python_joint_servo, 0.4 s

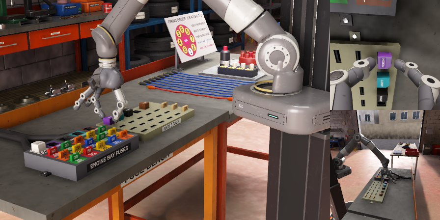R joints 48 41 -19 96 4 51 -21, 336 -523 34, 1 -3 -100, 38 -93 3, 36, tips 0 -31 176, 30 124 157, 0 28 178, -30 124 158. Torso joints 773. Base. Camera 1146 988 563, -55 -78 -29, -82 58 -2
arm.servo_j([0.842, 0.722, -0.329, 1.670, 0.075, 0.895, -0.364])
arm.gripper.move(0.036)
arm.move_thumb(0.000, -0.031, 0.176)
arm.move_index(0.030, 0.124, 0.157)
arm.move_middle(0.000, 0.028, 0.178)
arm.move_ring(-0.030, 0.124, 0.158)
torso.move(0.773)
base.move(0.000, 0.000, 0.000)

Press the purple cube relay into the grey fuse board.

arm.servo_j([0.841, 0.728, -0.328, 1.671, 0.079, 0.884, -0.360])
arm.gripper.move(0.031)
arm.move_thumb(0.000, -0.026, 0.176)
arm.move_middle(0.000, 0.024, 0.179)
arm.move_ring(-0.030, 0.125, 0.157)
